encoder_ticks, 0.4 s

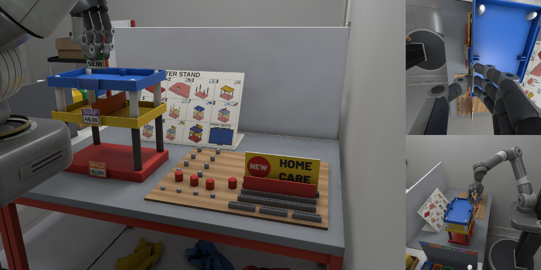R joints 68 47 110 119 -80 93 31, 485 73 392, 17 0 -99, 99 -1 17, 0, tips 0 -13 175, 30 8 178, 0 8 178, -30 9 178. Torso joints 822. Base. Camera -369 -525 491, 90 30 -33, 31 -95 -1
2819,2581,3297,3404,1138,3110,2396,0,0,-13,175,30,8,178,0,8,178,-30,9,178,822,0,0,2048

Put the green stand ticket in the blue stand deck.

2744,2578,3255,3414,1132,3071,2473,0,0,0,169,30,1,175,0,1,175,-30,2,176,823,0,0,2048
